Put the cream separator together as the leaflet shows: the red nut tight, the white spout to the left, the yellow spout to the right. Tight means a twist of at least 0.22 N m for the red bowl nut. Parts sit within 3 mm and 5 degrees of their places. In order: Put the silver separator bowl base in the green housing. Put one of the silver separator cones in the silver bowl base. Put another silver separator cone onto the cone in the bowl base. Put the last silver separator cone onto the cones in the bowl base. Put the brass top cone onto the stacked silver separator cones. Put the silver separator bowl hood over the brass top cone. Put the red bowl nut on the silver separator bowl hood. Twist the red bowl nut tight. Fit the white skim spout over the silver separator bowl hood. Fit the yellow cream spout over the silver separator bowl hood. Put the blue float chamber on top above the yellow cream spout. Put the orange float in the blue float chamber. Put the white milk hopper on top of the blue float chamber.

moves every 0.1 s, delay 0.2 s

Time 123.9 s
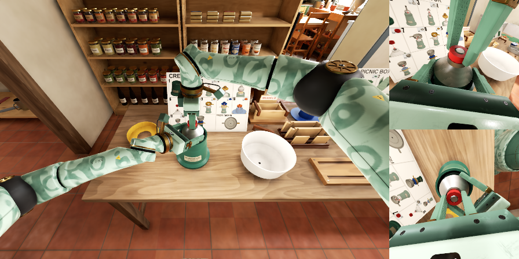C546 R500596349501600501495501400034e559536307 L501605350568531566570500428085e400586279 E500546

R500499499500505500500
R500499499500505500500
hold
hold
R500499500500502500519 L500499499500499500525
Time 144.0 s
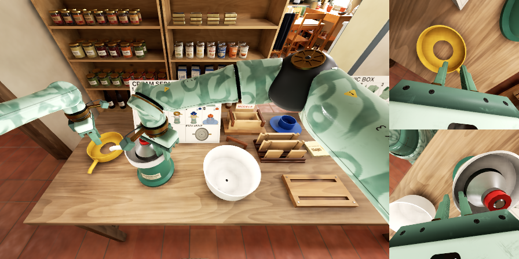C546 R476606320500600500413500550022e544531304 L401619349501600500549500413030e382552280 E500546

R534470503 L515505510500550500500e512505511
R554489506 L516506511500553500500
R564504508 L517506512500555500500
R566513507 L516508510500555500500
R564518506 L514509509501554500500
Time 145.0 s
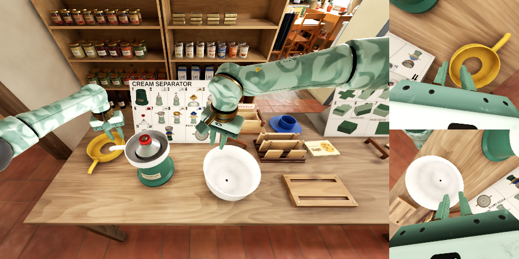C546 R523599326499600501413499550022e585522301 L415627359500600499403500475030e395561290 E500546

R511504500 L500510499
L500506500500501500500
hold
hold
hold
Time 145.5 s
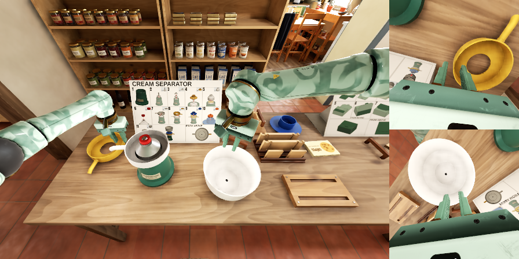C546 R532602326500600500414500550022e594524298 L416633359500600499400500493030e398565290 E500546

R500500500
hold
L499499499
hold
hold
L500500500
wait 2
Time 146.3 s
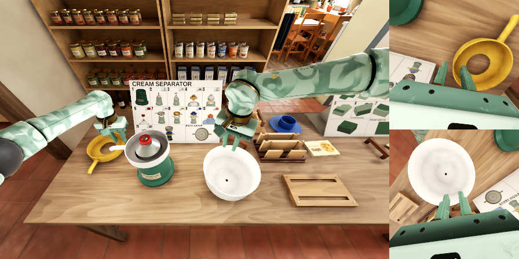C546 R532602327500600500414500550022e594524298 L416632359500600500400500492030e398565290 E500546

L500502500
L500505500501500500500
L500509500
L500512500e503502501
L500514500
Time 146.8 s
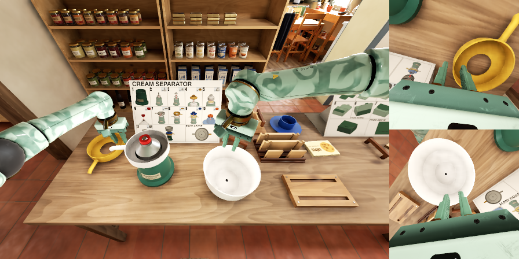C546 R532602327500600500414500550022e594524298 L416634359500600500400500492030e398565290 E500546

L500513500
L500511500
L500506500
L500503500
hold
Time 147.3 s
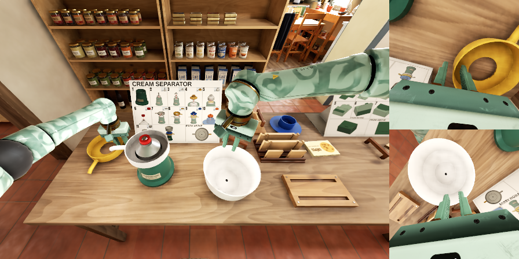C546 R532602327500600500414500550022e594524298 L416641360500600500400500492030e400568291 E500546

hold
L500499499500500500470
hold
hold
hold
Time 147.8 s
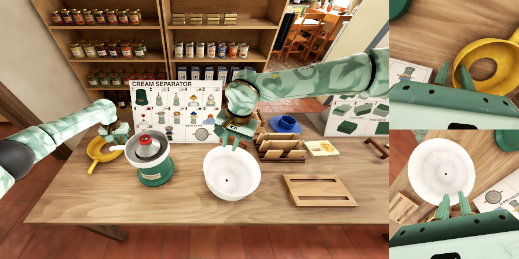C546 R532602327500600500414500550022e594524298 L416641360500600500400500492012e401568291 E500546

L500499500
L500489500
L501476500
L501460500
L502448501
L505439503
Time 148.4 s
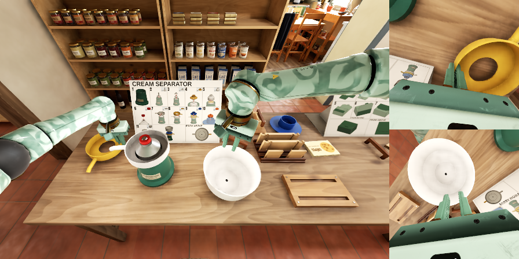C546 R532602327500600500414500550022e594524298 L416637359500600500400500492003e399566290 E500546

L508434505
L512435508500490500500e504466511
L516440510500477500500e511466514
L520445512499469500500e518467515
L523450512499465500500e523468516
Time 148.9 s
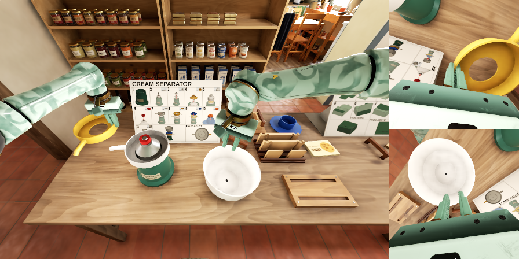C546 R532602327500600500414500550022e594524298 L419607362500600501401500487003e396552292 E500546

L527455512500462501500e526469515
L531460510500462501500e529471514
L537466503500462501500
L540472495501463500500
L539484482501463500500
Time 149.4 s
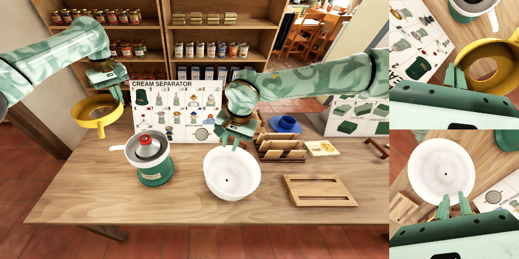C546 R532602327500600500414500550022e594524298 L430584367500600500424500435003e408536300 E500546

L535495470500462500500
L528508462499463500500
L523517460499463499500
L515526468499469499500
L508533480499477499500
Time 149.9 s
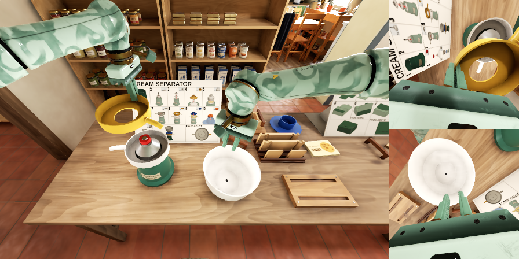C546 R532602327500600500414500550022e594524298 L450575359499600502483502401003e408527299 E500546

L504533490499487499500e496511500
L501528496e498511501
L500518498
L500509499
L500503499500500500500
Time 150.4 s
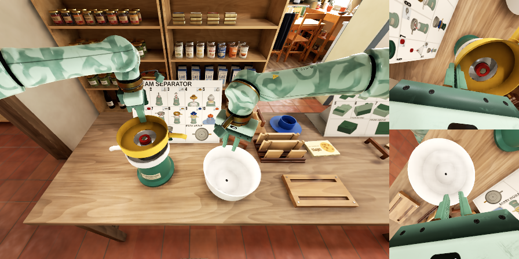C546 R532602327500600500414500550022e594524298 L456591348500600501525501403003e404530297 E500546

hold
L500499499499500500500
hold
hold
hold
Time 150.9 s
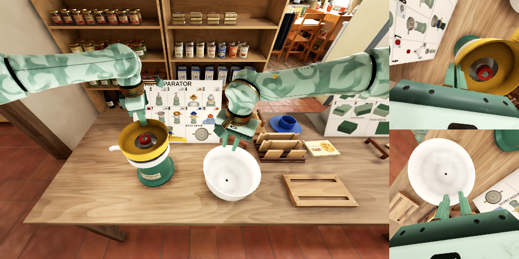C546 R532602327500600500414500550022e594524298 L455594348500600501525501403003e404532298 E500546

L500500500501500500500
L499501499502501501500
L499501499502501501500
L500501499502501500500
L500502499502500500500
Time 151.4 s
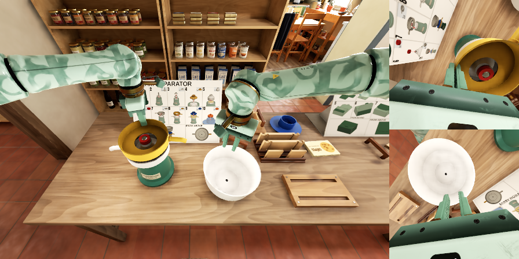C546 R532602327500600500414500550022e594524298 L455594348499600502524502403003e403532297 E500546

L500503499
L501503498
L501502498
L500502498
L500502498
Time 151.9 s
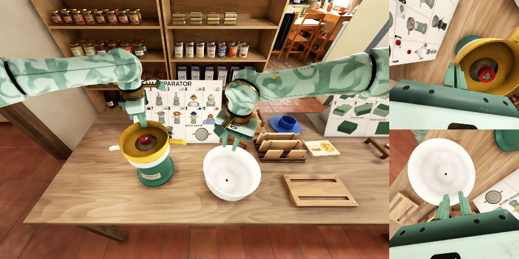C546 R532602327500600500414500550022e594524298 L455596348499600505524505403003e403533297 E500546

L500503499498500500500
L500504500497500499500
L500504500497500499500
L500504500498500499500
hold
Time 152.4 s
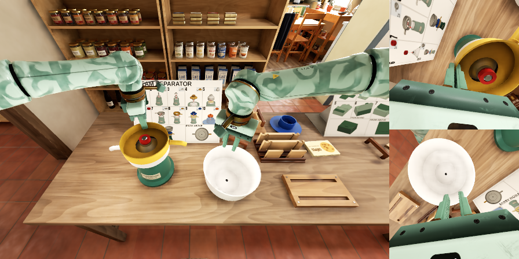C546 R532602327500600500414500550022e594524298 L455598347499600502524502403003e403534297 E500546

hold
hold
L500500500500500501519
hold
hold
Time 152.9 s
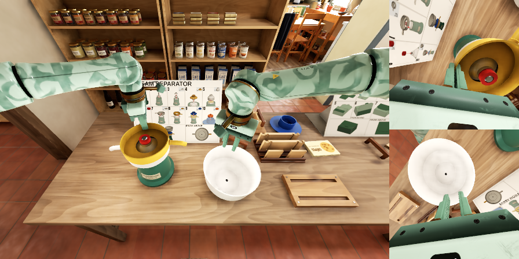C546 R532602327500600500414500550022e594524298 L455599348500600500524500403003e403535298 E500546

hold
L500497499
L500489499
L499481499
L497472499
L495469499
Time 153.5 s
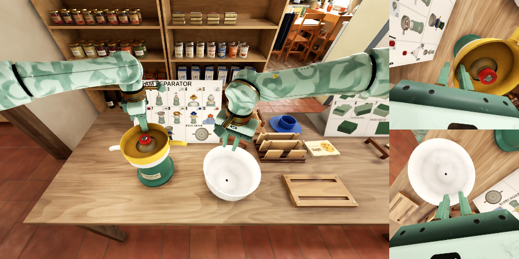C546 R532602327500600500414500550022e594524298 L455597348500600500524500403022e404534298 E500546

L493474500
L493483500
L495492500
hold
hold
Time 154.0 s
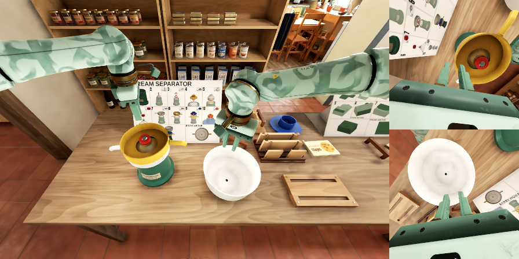C546 R532602327500600500414500550022e594524298 L453585348500600501524501403022e402527296 E500546

hold
hold
B501497499
B503491498
B505484497
B507477495
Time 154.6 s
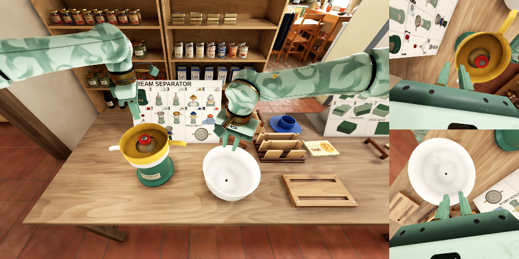C546 R532602327500600500414500550022e594524298 L452584348500600500524500403022e402527296 E500546

B509471494
B511466493
B512461492
B513456491
B515450490
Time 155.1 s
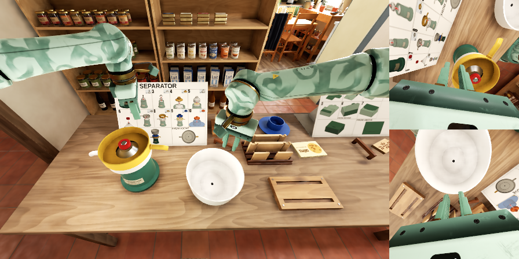C546 R532602327500600500414500550022e592524298 L452584348500600500524500403022e400527295 E500546

B516445489
B517441488
B519438487
B520435487
B520432486
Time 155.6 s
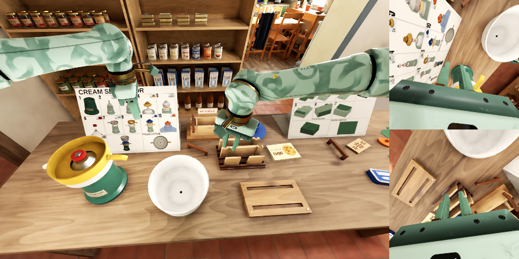C546 R532602327500600500414500550022e590524297 L452584348500600500524500403022e398527294 E500546

B520429485
B521428485
B521429485
B521428485
B521428486
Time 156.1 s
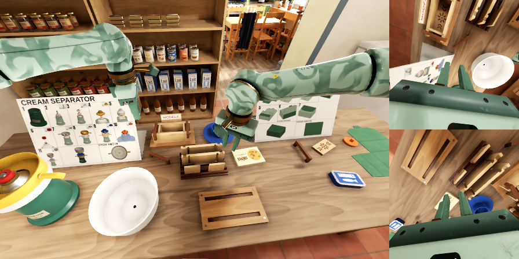C546 R531602327500600500414500550022e589524297 L452584348499600500524501403022e397527294 E500546

B521429486
L500499499 B521430485
B521431486
B520434487
B518437487
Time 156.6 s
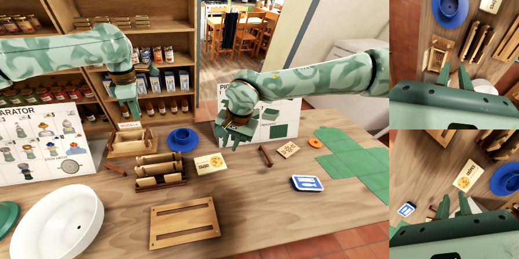C546 R532602327500600500414500550022e590524297 L452584348500600500524500403022e398527294 E500546

B517440487
B516445488
B515450490
B514453491
B513459492
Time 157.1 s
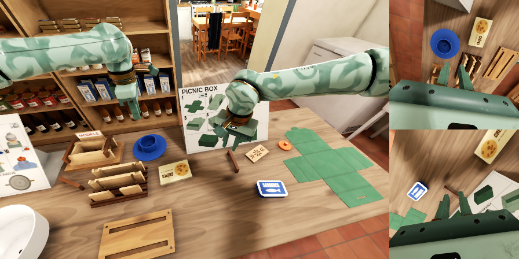C546 R531602327500600500414500550022e590524297 L452584348499600500524500403022e398527294 E500546

B511465492
B509470493
B507476495
B505482497
B504489498
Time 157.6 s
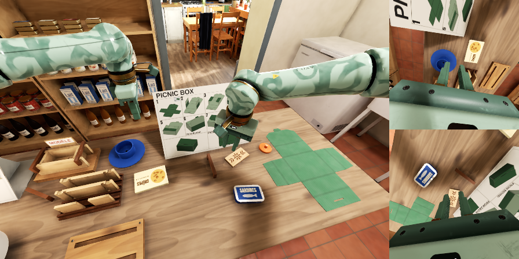C546 R532602327500600500414500550022e592524297 L452584348499600500524500403022e400527295 E500546

hold
hold
hold
hold
hold
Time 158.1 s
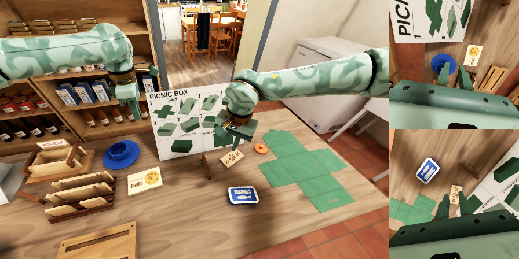C546 R532602327500600500414500550022e594524298 L452584348500600500524500403022e402527296 E500546

hold
hold
R500499499
hold
hold
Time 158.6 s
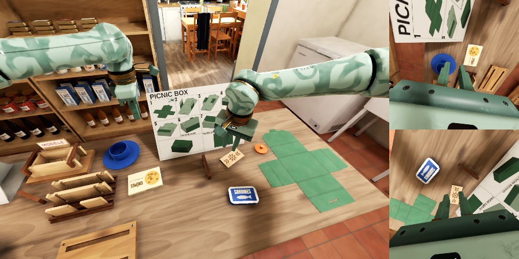C546 R532602327500600500414500550022e594524298 L452584348500600500524500403022e402527296 E500546

hold
R509503505500505500522 L491507500500497500540
R520507511500510500500 L481516500500494500540
R531511518500516500500 L471526500500490500540
R538514522500522500500 L464533500500487500540
R544517526500526500500 L459539501500485500539
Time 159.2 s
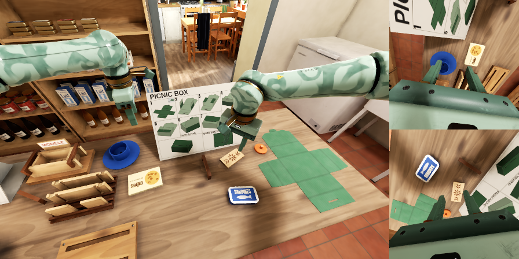C546 R536603329500600500417500556044e596525297 L448587348500600500528500404058e400529295 E500546

R547519528500528500500 L457542501500483500500
R549522529500528500500 L458546501500483500500
R549523529500528500500 L460547500500483500500
R547525528501528499500 L467545500501485500500
R545527527501529499500 L475541500501487500500
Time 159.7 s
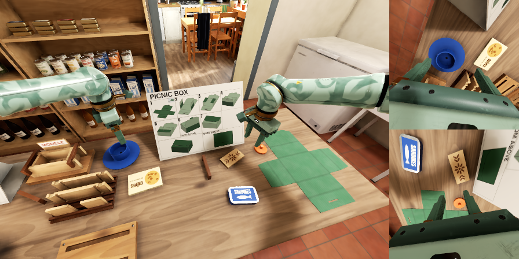C546 R559613342500600499451500587044e605532293 L428608349500600500554500416105e390540289 E500546

R538529523501526500500 L486532500501492500500
R530530518501522500500 L495524500500496500500
R517527510501514499500 L500514500
R506522504 L500507500
R500513501501501500500 L500502499
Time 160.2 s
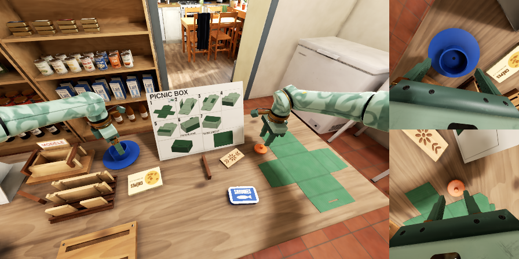C546 R582629355500600499500501600044e605544293 L416629349500600499569499428105e388550287 E500546

R499507500
hold
hold
hold
hold
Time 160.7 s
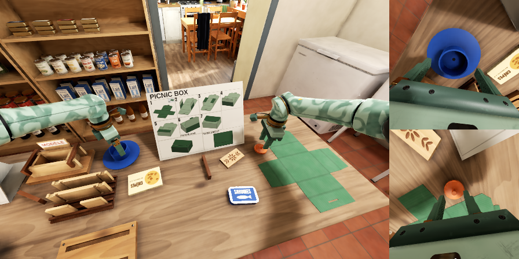C546 R582635356500600500502500600044e604548294 L416630349500600500569500428105e389551287 E500546

hold
hold
L501500499
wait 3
R500503499 L500503500e501498501
R500506499 L499507500
R501510499 L499512499
R501512500 L500515499
R500513500 L500516499
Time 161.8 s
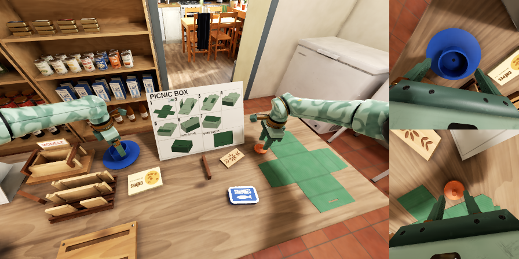C546 R582635356500600500502500600044e604549294 L417631349500600500569500428105e389550287 E500546

R500512500 L499515500501500501500
R500509499500500500500 L500511500
R500505499 L500507499
L500503499
hold
